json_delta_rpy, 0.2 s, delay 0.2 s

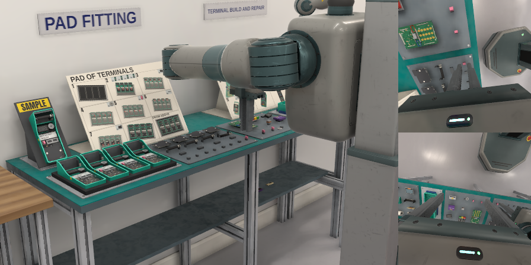R 437 -415 214, 0 0 -100, 0 100 0, 128. L 512 -189 49, -1 0 -100, -100 6 1, 17. Base. Camera -617 1140 572, 69 -66 -30, -70 -72 -1

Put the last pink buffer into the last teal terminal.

{"left": {"position": {"x": -0.4, "y": 0.5, "z": -0.1}}}
